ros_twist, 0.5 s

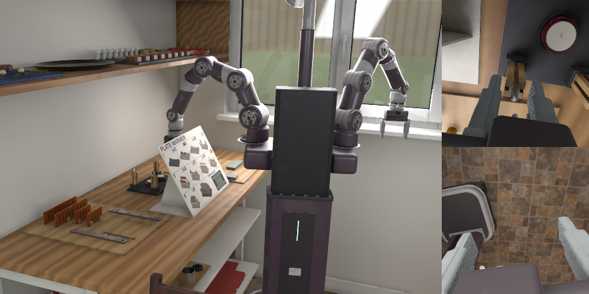R 303 -450 236, 0 0 -100, 0 -100 0, 94. L 192 549 93, 0 0 -100, 28 96 0, 32. Base. Camera -1830 148 717, 96 9 -26, 10 -99 2

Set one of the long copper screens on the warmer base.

right_twist: {linear: {x: 0.000, y: -0.002, z: -0.001}, angular: {x: 0.00, y: 0.00, z: 0.00}}
right_gripper: {position: 0.094}
left_twist: {linear: {x: -0.028, y: 0.111, z: 0.078}, angular: {x: 0.00, y: 0.00, z: 0.00}}
left_gripper: {position: 0.057}
cmd_vel: {linear: {x: 0.000, y: 0.000}, angular: {z: 0.000}}
